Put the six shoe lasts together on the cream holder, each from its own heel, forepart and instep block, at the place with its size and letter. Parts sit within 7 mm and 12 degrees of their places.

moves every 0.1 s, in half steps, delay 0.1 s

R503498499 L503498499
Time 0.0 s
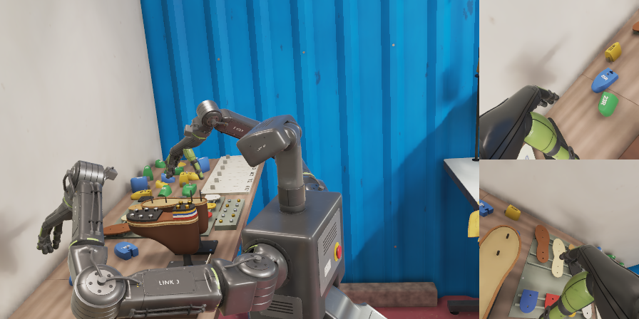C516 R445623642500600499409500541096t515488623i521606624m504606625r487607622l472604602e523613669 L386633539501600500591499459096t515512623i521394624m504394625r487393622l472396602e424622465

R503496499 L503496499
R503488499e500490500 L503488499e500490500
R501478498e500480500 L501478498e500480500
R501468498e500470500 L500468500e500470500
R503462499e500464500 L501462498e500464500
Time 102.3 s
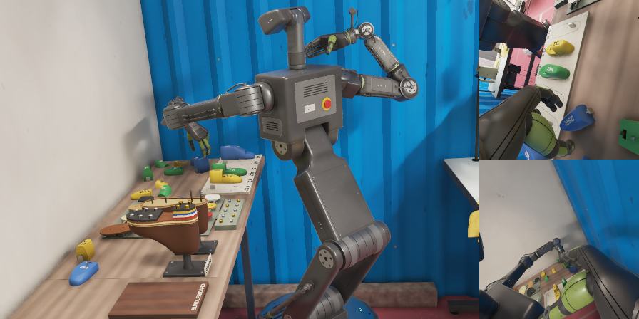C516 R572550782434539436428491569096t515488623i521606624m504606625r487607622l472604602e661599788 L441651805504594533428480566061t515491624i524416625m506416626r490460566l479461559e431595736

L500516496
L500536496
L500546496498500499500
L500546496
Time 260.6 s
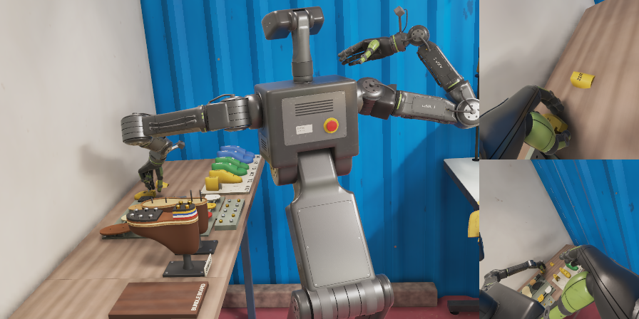C516 R589550691413539470464490593096t515488623i521606624m504606625r487607622l472604602e673599660 L402667739499600499567499426039t515477623i523424625m506423624r490458557l479459552e410586652

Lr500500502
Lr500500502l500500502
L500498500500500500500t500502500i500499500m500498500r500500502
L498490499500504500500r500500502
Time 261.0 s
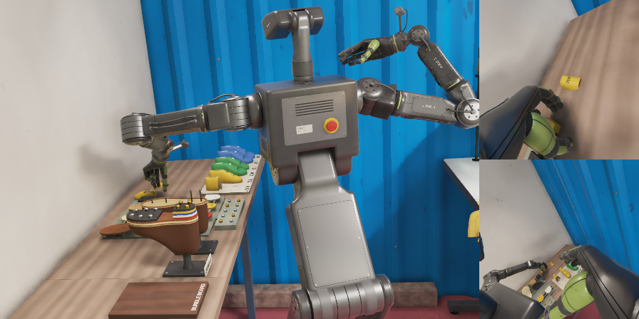C516 R589550691413539470464490593096t515488623i521606624m504606625r487607622l472604602e673599660 L405666739500600499559499420053t515487624i524419625m506419625r490459564l479461558e410586651

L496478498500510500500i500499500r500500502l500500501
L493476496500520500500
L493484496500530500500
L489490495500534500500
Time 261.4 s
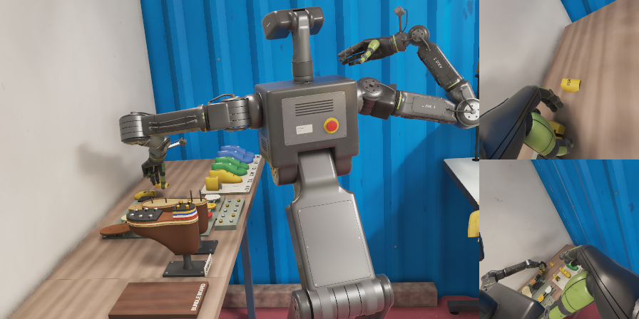C516 R589550691413539470464490593096t515488623i521606624m504606625r487607622l472604602e673599660 L404663739500600499550499413056t515489624i524418625m506417625r490459566l478461560e410585648

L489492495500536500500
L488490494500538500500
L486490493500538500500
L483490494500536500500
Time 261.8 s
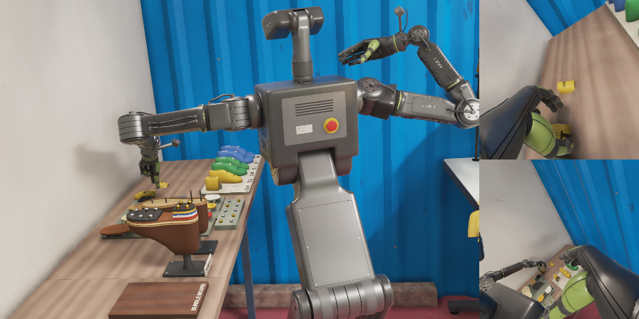C516 R589550691413539470464490593096t515488623i521606624m504606625r487607622l472604602e673599660 L402661738500600499525499403056t515489624i524418625m506417625r490459566l478461560e410584645

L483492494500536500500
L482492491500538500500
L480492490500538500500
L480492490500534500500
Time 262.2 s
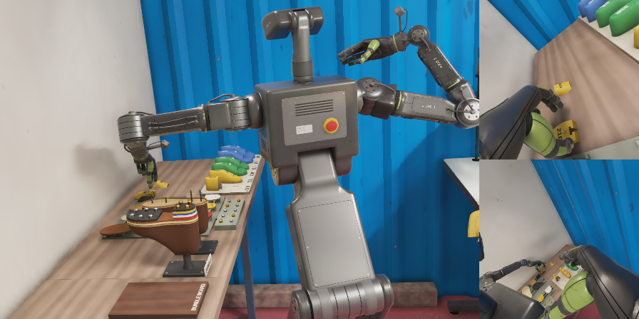C516 R589550691413539470464490593096t515488623i521606624m504606625r487607622l472604602e673599660 L397659736500600499498499400056t515489624i524418625m506417625r490459566l478461560e410583644

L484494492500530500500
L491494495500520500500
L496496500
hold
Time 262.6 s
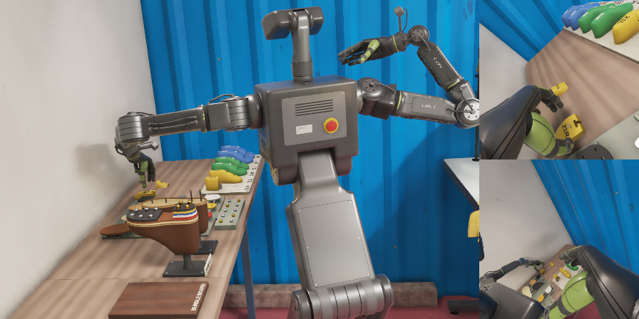C516 R589550691413540470464490593096t515488623i521606624m504606625r487607622l472604602e673599660 L394658734500600500480500402056t515489624i524418625m506417625r490459566l478461560e410584645

hold
L504512500
L507524499
L504532500
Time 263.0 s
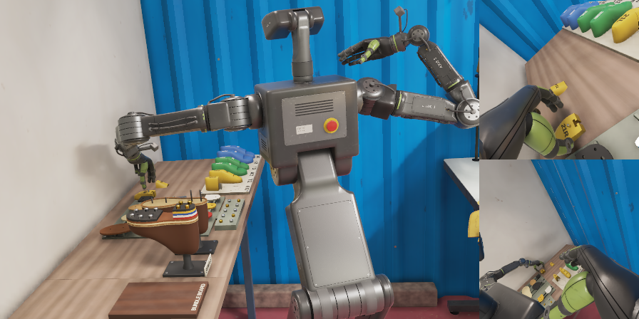C516 R589550691413540470464490593096t515488623i521606624m504606625r487607622l472604602e673599660 L394660734500600499480499402056t515489624i524418625m506417625r490459566l478461560e410584646

L502536501
L502536501
L502532501
L502518501500502500500
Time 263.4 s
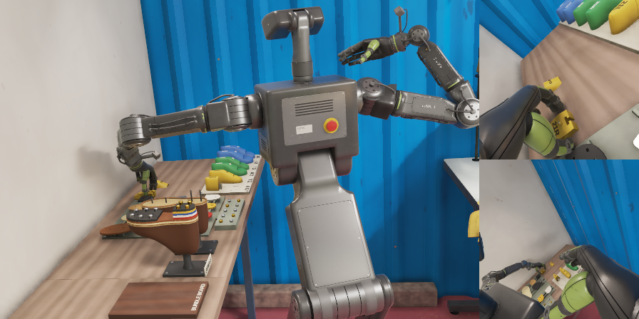C516 R589550691413540470464490593096t515488623i521606624m504606625r487607622l472604602e673599660 L395668734500600499480499402056t515489624i524418625m506417625r490459566l478461560e410586648

hold
hold
hold
Lt500487500i500512500m500512500
hold
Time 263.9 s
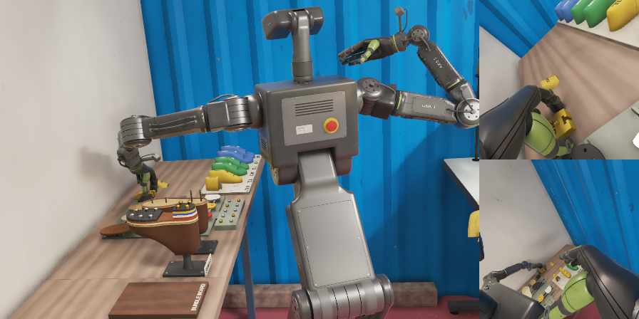C516 R589550691413540470464490593096t515488623i521606624m504606625r487607622l472604602e673599660 L395670734500600499479499402055t515488624i524418625m506418625r490459566l478461560e410587649

Lt500488500i500512500m500512500
Lt500496499i499502499m500502499
Lt502482496i499507498m499507497r500500498l500500498
Lt503468491i498513497m499513495r500500497l501500497
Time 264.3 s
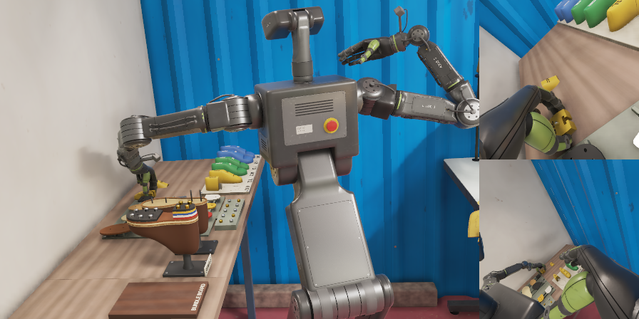C516 R589550691413540470464490593096t515488623i521606624m504606625r487607622l472604602e673599660 L395669734500600499479499402040t515482625i524427625m507426626r490459566l478461560e410587649

Lt503465489i498516496m499516494
Lt503465488i498519495m500518494r500500497l501499497
Lm500519494r500500497
Ll500500498
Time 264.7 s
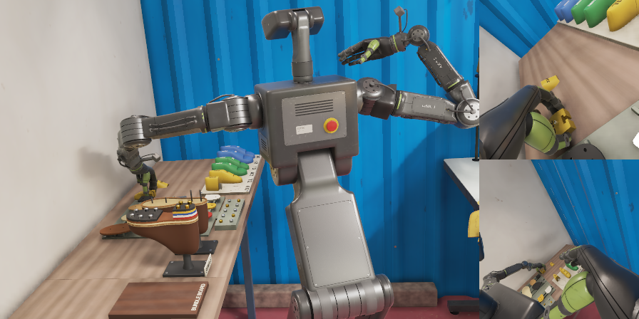C516 R589550691413540470464490593096t515488623i521606624m504606625r487607622l472604602e673599660 L395670734500600499479499402037t515479624i523427625m506426625r490459562l479460556e410587649

Lr500500497l500500498
L503496499500504500500
L504490500500510500500r500499497l500499498
L506486501500520500500
L511488501500530500500
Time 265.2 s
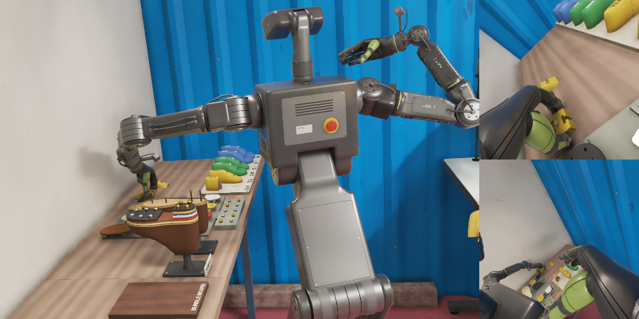C516 R589550691413540470464490593096t515488623i521606624m504606625r487607622l472604602e673599660 L395669734500600499476499403037t515479624i524427625m507426625r490459559l479460553e410587649

L513492500500534500500r500499498l500499498e500498522
L515494501500534500500e501498525
L518494505500534500500e504506520
L521498502500536500500e504512520
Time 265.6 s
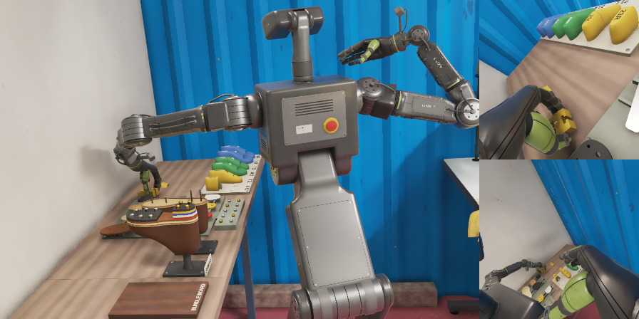C516 R589550691413540470464490593096t515488623i521606624m504606625r487607622l472604602e672599659 L398667735500600499454500411037t515479624i524427625m507426625r490458556l478458551e410587653

L524496501500536500500e504510520
L526494502500534500500e504504520
L530496502500534500500e503502526
L532498503500536500500
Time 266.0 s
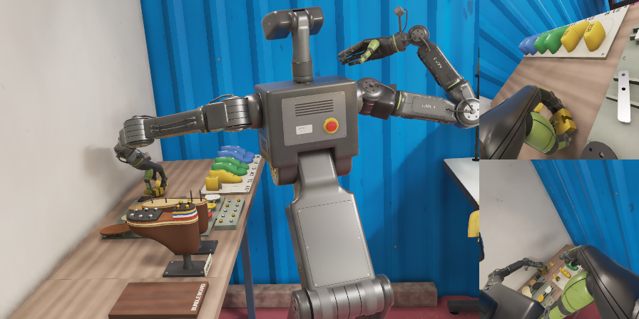C516 R589550691413540470464490593096t515488623i521606624m504606625r487607622l472604602e673599660 L402667735500600500432500427037t515479624i524427625m507426625r490458556l478458551e411589658

L534498504500536500500
L537500503497534501500
L537498503499534502500
L535498502500534500500
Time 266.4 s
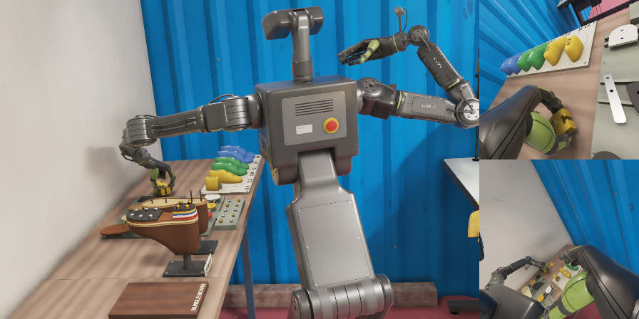C516 R589550691413540470464490593096t515488623i521606624m504606625r487607622l472604602e673599660 L410667736500600499415499447037t515479624i524427625m507426625r490458556l478458551e412590663

L533498501500534500500
L529500501500536500500
L528500503500536500500
L526502502498534499500
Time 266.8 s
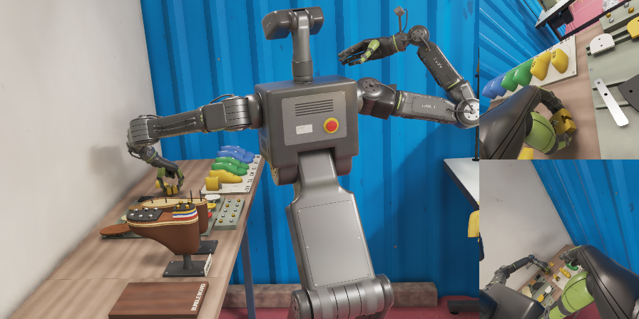C516 R589550691413539470464490593096t515488623i521606624m504606625r487607622l472604602e673599660 L417667736500600499404499472037t515479624i524427625m507426625r490458556l478458551e413592668

L521502502500534500500
L520502501500534500500
L516502499500534500500
L513502500500534500500e512500533
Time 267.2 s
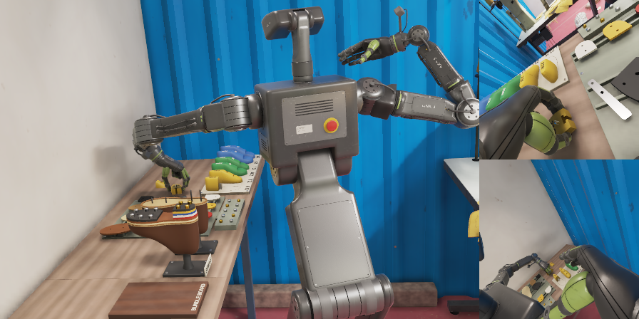C516 R589550691413539470464490593096t515488623i521606624m504606625r487607622l472604602e673599660 L422668737500600499400500498037t515479624i524427625m507426625r490458556l478458551e416593674

L511502501500532500500
L509504500500526500500
L505506498500516500500
hold
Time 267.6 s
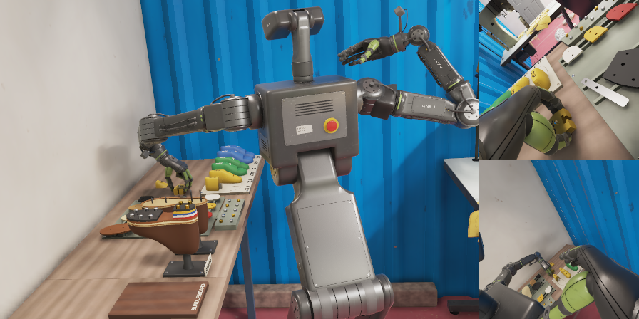C516 R589550691413539470464490593096t515488623i521606624m504606625r487607622l472604602e673599660 L424669737500600499402500521037t515479624i524427625m507426625r490458556l478458551e418594680

hold
Lt502474492i499514497m499515495r500499500
Lt500491499i500505500m500505499
Lt500501500i500499500m500499500r500501500
Lt500503500i500497500m500497500r500501500
L500498500t500504500i500494500m500495500
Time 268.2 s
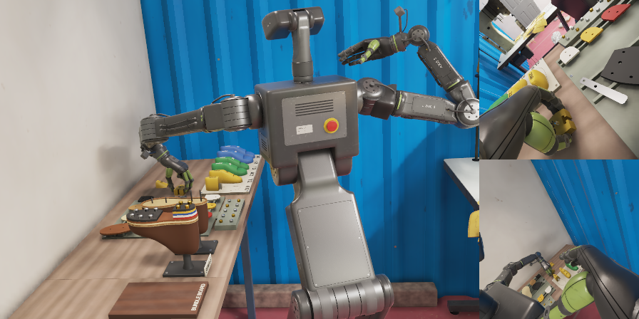C516 R589550691413539470464490593096t515488623i521606624m504606625r487607622l472604602e673599660 L424669737500600499403500523041t515481625i524426626m507425626r490458556l478458551e419594681

Lt500512500i499487500m500488500r500500503l500502504
Lt500509500i499492500m500492500r500501503l500501503
Lt500505500m500496500r500501507l501502506
Li500501500
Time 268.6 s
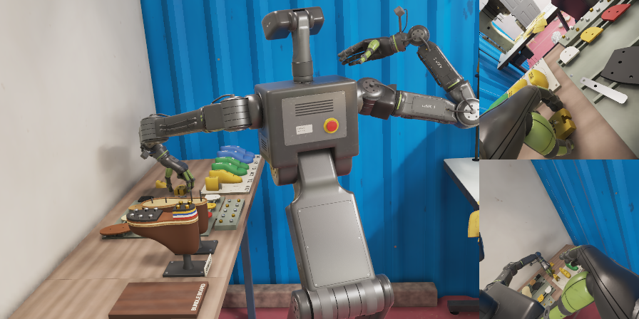C516 R589550691413539470464490593096t515488623i521606624m504606625r487607622l472604602e673599660 L424669737500600499403500523061t515491624i523415626m507415626r491459559l478460554e419594681

Ll500500503
L501494498r499500502l500500502
L501482498r499500502l500500502
L499468497497500501500r500500502
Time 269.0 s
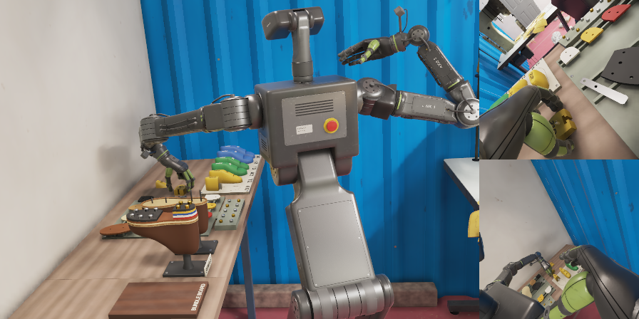C516 R589550691413539470464490593096t515488623i521606624m504606625r487607622l472604602e673599660 L424669737500600499403500523060t515491625i523416626m507416626r490460564l478460558e419594681

L498460499489500504500t500499500
L497458501482500504500
L498464504482500504500
L498472504487496504500
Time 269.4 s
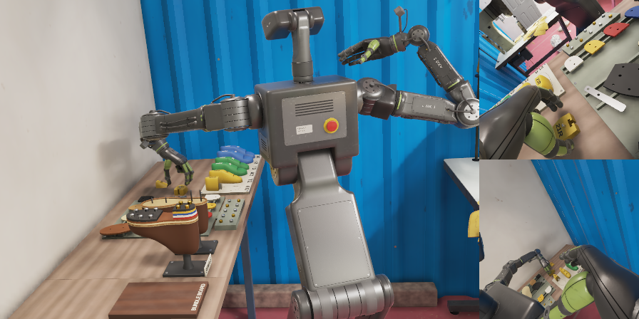C516 R589550691413539470464490593096t515488623i521606624m504606625r487607622l472604602e673599660 L423660737498600491403500523059t515490625i523416626m507416626r490460566l479461559e419591683

L498484499493482505500
L499494497497466505500
L499498497501444507500e475486447
L499498497504426511500
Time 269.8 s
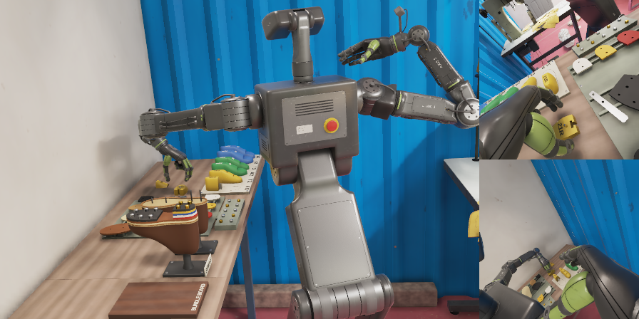C516 R589550692413539470464490593096t515488623i521606624m504606625r487607622l472604602e673599660 L423658737496599485400496498059t515490625i523416626m507416626r490460566l479461559e417589679

L499498497505418512500
L501498498505418512500
L501496498505418512500
L500496500504416511500e485478432
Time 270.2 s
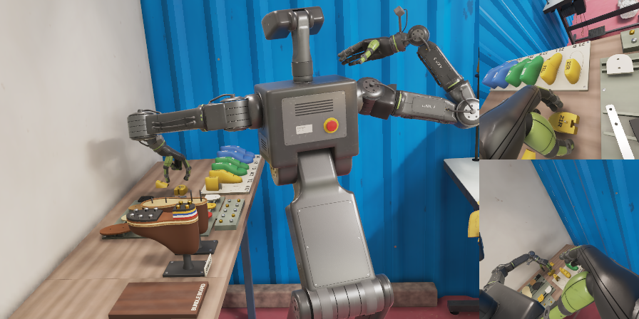C516 R589550691413539470464490593096t515488623i521606624m504606625r487607622l472604602e673599660 L423658737496599485416488447059t515490625i523416626m507416626r490460566l479461559e412587666

L500498500504418511500
L502498501504420511500
L502498501504424511500
L500498500504428511500
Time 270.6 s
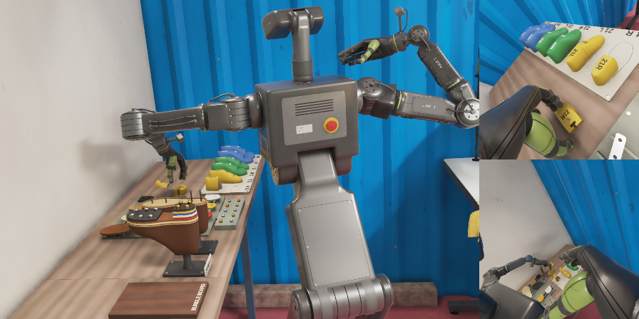C516 R589550691413539470464490593096t515488623i521606624m504606625r487607622l472604602e672599659 L423658737496599485462484409059t515490625i523416626m507416626r490460566l479461559e410583653

L500498500504430511500
L500500500504428509500
L499500502504426509500
L498498504504422511500
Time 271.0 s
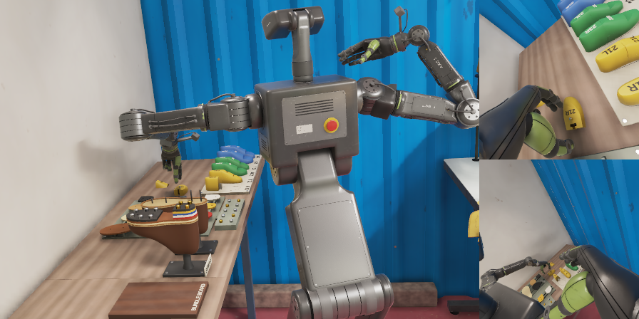C516 R589550691413539470464490593096t515488623i521606624m504606625r487607622l472604602e672599659 L423658736497599485514486402059t515490625i523416626m507416626r490460566l479461559e410582650

L500496504504418513500
L501498503504416513500e505502556
L499498502504416511500
L499498502504416511500
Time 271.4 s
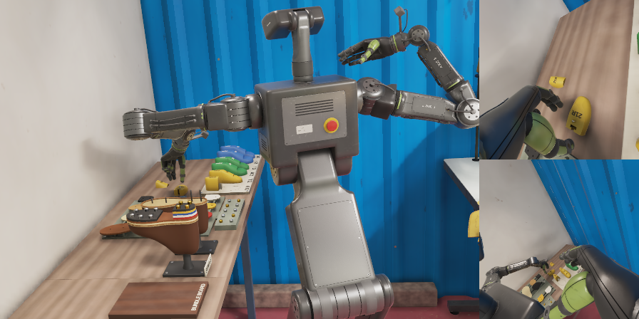C516 R589550691413540470464490593096t515488623i521606624m504606625r487607622l472604602e673599659 L423658737496599486568492427059t515490625i523416626m507416626r490460566l479461559e410584658

L501500498504422511500
L501500498502438510500
L500500500499456506500
L500498500499478502500
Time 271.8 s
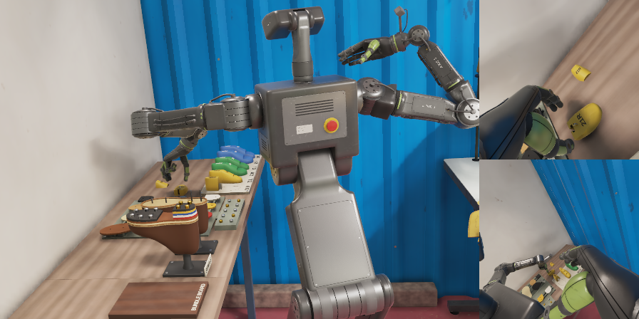C516 R589550691413539470464490593096t515488623i521606624m504606625r487607622l472604602e673599660 L423658737496599486596500471059t515490625i523416626m507416626r490460566l479461559e414586671

hold
L499500497500500500500
hold
hold
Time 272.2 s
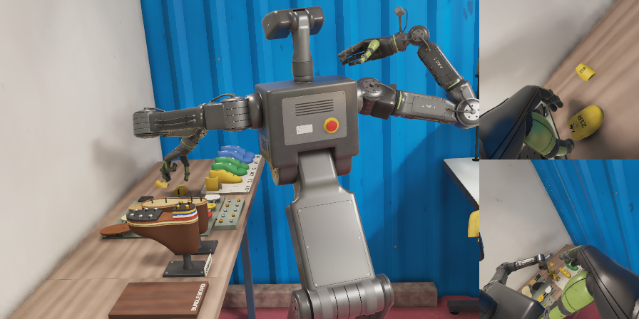C516 R589550691413539470464490593096t515488623i521606624m504606625r487607622l472604602e673599660 L423658737496599485597500477059t515490625i523416626m507416626r490460566l479461559e414587674

L500498500
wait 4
L503510499
L507524499501498498500e503500508
L507534499e505508512
L504538500e504514506
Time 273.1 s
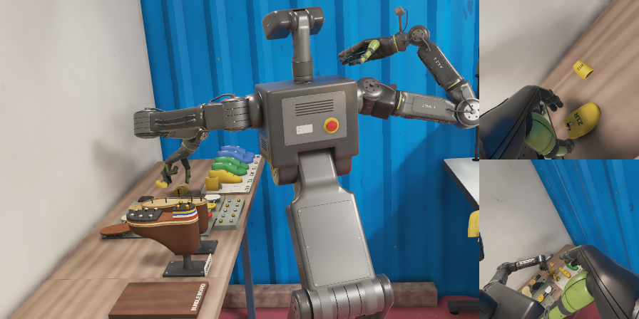C516 R589550691413539470464490593096t515488623i521606624m504606625r487607622l472604602e673599660 L424661737497599486597500477059t515490625i523416626m507416626r490460566l479461559e415587675

L501540498e505518507
L500534500e506516510
L500520500e504506506
hold
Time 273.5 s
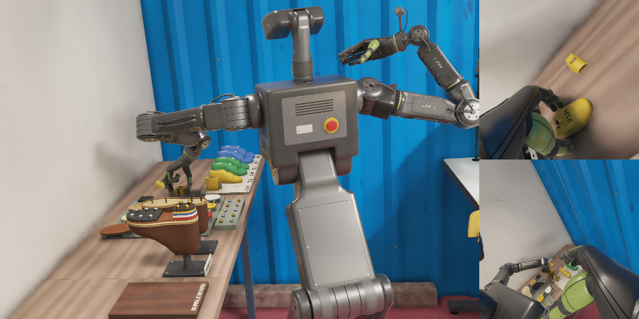C516 R589550691413539470464490593096t515488623i521606624m504606625r487607622l472604602e673599660 L424670737497599485597499477059t515490625i523416626m507416626r490460566l479461559e416590677

hold
L501498498
Lt500494500i500506500m500506500
Lt500488500i500512500m500512500
Li500511500m500512500
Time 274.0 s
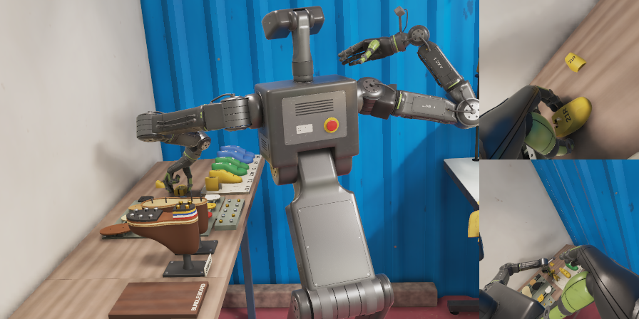C516 R589550691413539470464490593096t515488623i521606624m504606625r487607622l472604602e672599659 L425670737497599486597500477057t515489625i523418626m507417626r490460566l479461559e416591677

Lt500489500i500513500m500513500
Lt501496499i500504499m500502499
Lt502481496i499509498m499506497r500500498l500500498
Lt504467490i498514496m499510495r500500497
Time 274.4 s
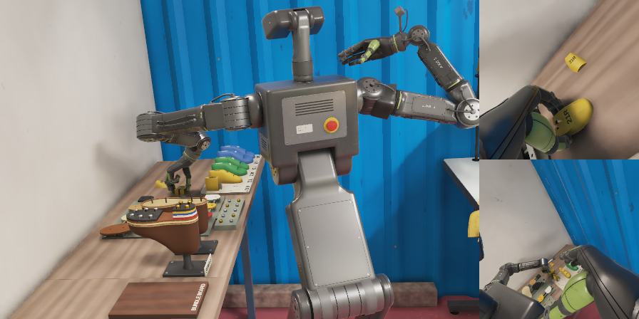C516 R589550691413539470464490593096t515488623i521606624m504606625r487607622l472604602e672599659 L425670737497599486597500477040t514483625i524427626m507429626r490460566l479461559e416590677

Lt504465488i498517495m499513494l501500497
Lt504464488i498521494m499517494r500500497
Li498522494r500500497l501499498
Ll501499498
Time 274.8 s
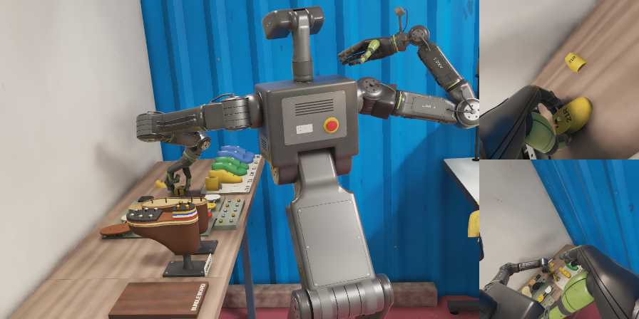C516 R589550691413539470464490593096t515488623i521606624m504606625r487607622l472604602e672599659 L425670737497599486597500477037t515479624i524426625m506428625r490460562l479461556e416591677

Lr500500497l500500498
Ll500500498
L500494500
L504474500r499499498l500499498
L510452498500504500500
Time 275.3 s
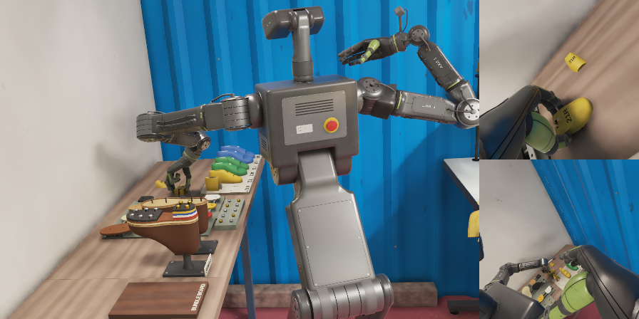C516 R589550691413539470464490593096t515488623i521606624m504606625r487607622l472604602e672599659 L425670737497599486597500477037t514480624i524426625m506429625r491460559l479460553e416590677

L515454496500518500500
L520466496500530500500m500516495r500499499l500499499
L522474496500534500500
L529476497500536500500
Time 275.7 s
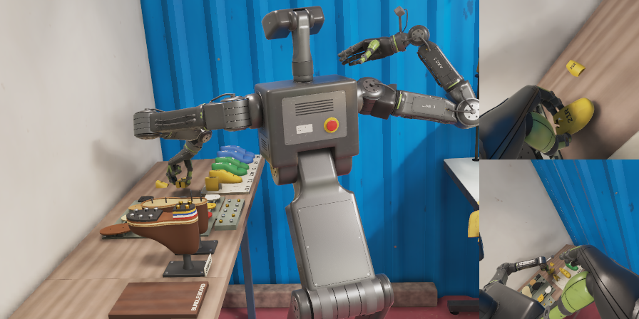C516 R589550691413539470464490593096t515488623i521606624m504606625r487607622l472604602e672599659 L427661736495599486594499466037t514480624i524427625m506429625r490459557l478459552e414587673

L533476497500536500500r500499499
L538476497500536500500
L541474494500536500500
L546474494501536498500
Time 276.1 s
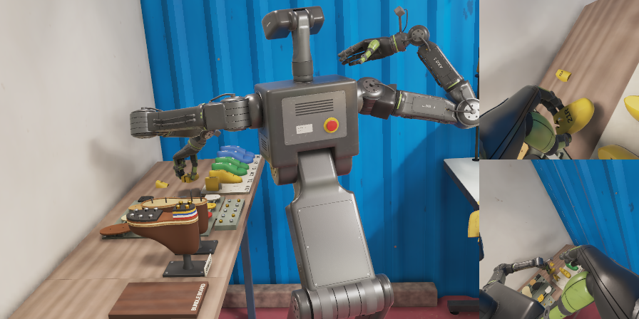C516 R589550691413539470464490593096t515488623i521606624m504606625r487607622l472604602e672599659 L434656736492599488581499442037t514480624i524427625m506429625r490458556l478458551e413586669

L550474494501536498500e497488492
L550476494500536500500e499488497
L547478495500536500500e498490495
L542480497500536500500
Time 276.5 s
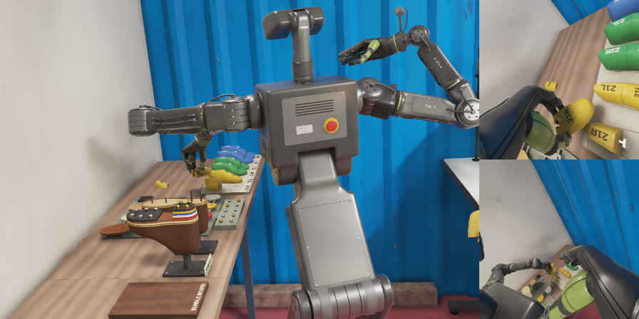C516 R589550691413539470464490593096t515488623i521606624m504606625r487607622l472604602e673599660 L445651735489599491562499422037t514480624i524427625m506429625r490458556l478458551e412583667

L538484495500536500500
L537486494500536500500
L534488495500536500500
L533490497501536498500
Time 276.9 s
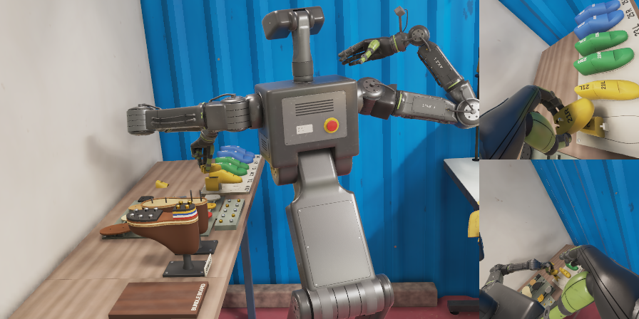C516 R589550691413539470464490593096t515488623i521606624m504606625r487607622l472604602e673599660 L454647734487599494538499408037t514480624i524427625m506429625r490458556l478458551e412582665

L532494498499536497500
L529498497498536499500
L526502497500536500500
L524508497500534500500
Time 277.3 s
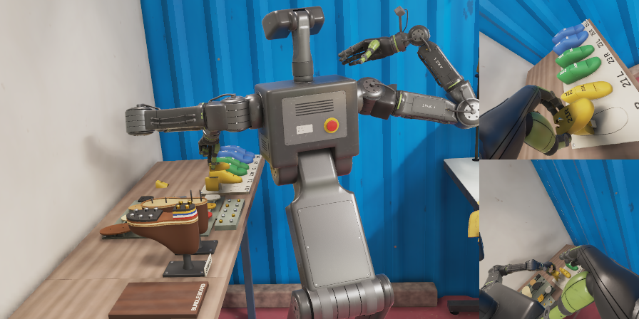C516 R589550691413539470464490593096t515488623i521606624m504606625r487607622l472604602e673599660 L461646734487599497512499401037t514480624i524427625m506429625r490458556l478458551e411582663

L531522496501528498500
L534538495501520498500e504508518
L526552497500512500500
L513554500t505464487i497521494
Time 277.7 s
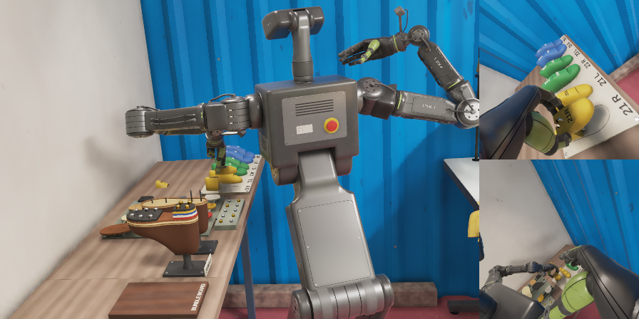C516 R589550691413539470464490593096t515488623i521606624m504606625r487607622l472604602e673599660 L467651733487599500491499400037t514480624i524427625m506429625r490458556l478458551e411583664

L507536499
hold
hold
hold
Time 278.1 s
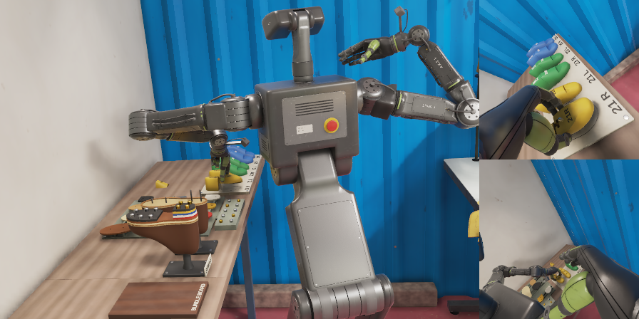C516 R589550691413539470464490593096t515488623i521606624m504606625r487607622l472604602e673599660 L469659733487599501489499401037t515480624i524427625m506429625r490458556l478458551e412586667

L497500501
L493502501501498498500
L490506502
L491506500503498499500
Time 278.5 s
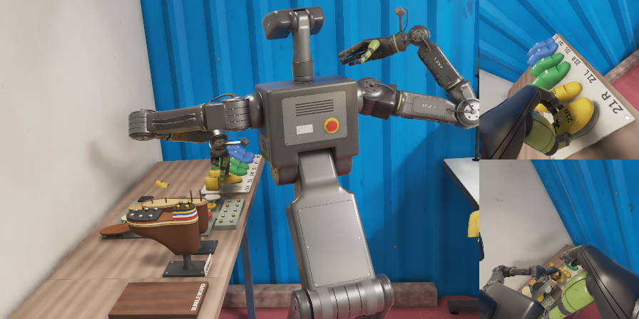C516 R589550691413539470464490593096t515488623i521606624m504606625r487607622l472604602e673599660 L469659733487599501489499401037t515480624i524427625m506429625r490458556l478458551e412586666

L494508499
L496508500
L497510501
L498512499
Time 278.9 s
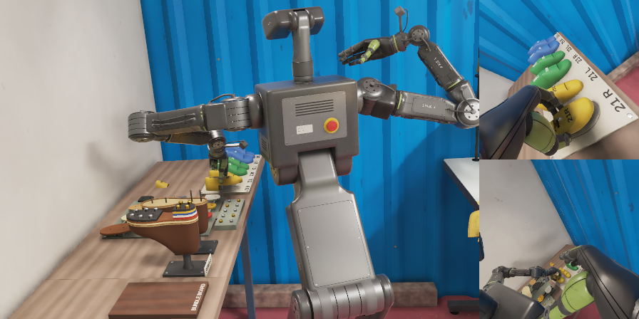C516 R589550691413539470464490593096t515488623i521606624m504606625r487607622l472604602e673599660 L468661733487599502490501401037t515480624i524427625m506429625r490458556l478458551e412587665

L498514499
L498514499
L498516499
L496518498
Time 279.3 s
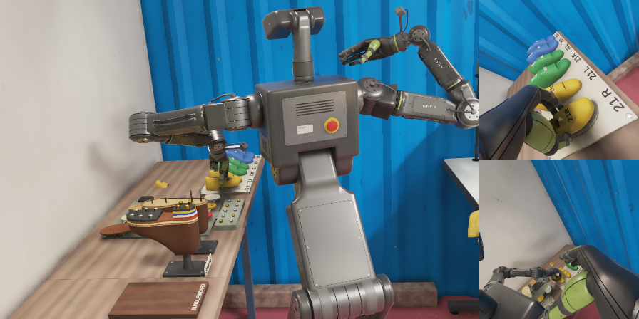C516 R589550691413539470464490593096t515488623i521606624m504606625r487607622l472604602e673599660 L468663733487599502490501401037t515480624i524427625m506429625r490458556l478458551e412588666

L496518500
L496518500
L496518498
L496518498
